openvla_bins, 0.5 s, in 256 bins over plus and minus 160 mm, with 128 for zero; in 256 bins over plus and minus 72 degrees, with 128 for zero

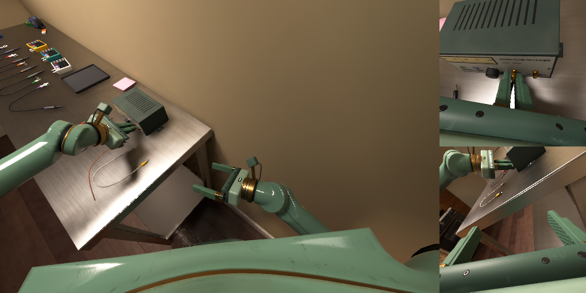R -39 94 503, -91 -20 37, 42 -43 80, 110. L -331 -71 592, 21 -25 94, 71 70 3, 8. Head -6 57. Camera 1344, 0 -55 -84

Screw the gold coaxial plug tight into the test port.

128 128 128 128 128 128 255 128 128 128 132 123 131 52 128 128
